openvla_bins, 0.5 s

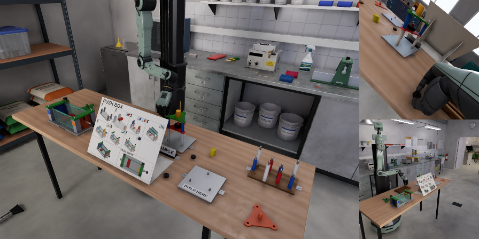R -91 -17 1462, -2 87 50, -40 45 -80, 9, tips 20 36 148, 21 75 149, 8 53 79, -14 50 70. Base. Camera 734, 2 -87 -49

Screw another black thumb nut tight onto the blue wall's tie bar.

85 89 103 128 123 125 0 128 128 128 128 128 128 128 129 126 128 129 126 128 128 128
